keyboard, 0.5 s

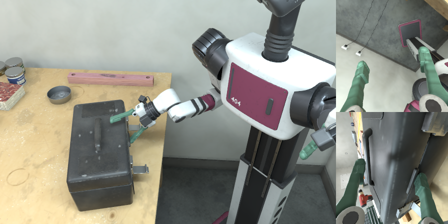R -172 812 854, -83 52 -20, 54 84 -6, 100. L 298 445 363, 0 100 0, -65 0 76, 100. Camera 985, 0 65 76, 100 0 0

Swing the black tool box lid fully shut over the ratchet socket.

R> d20 f3 w5 k1 q1
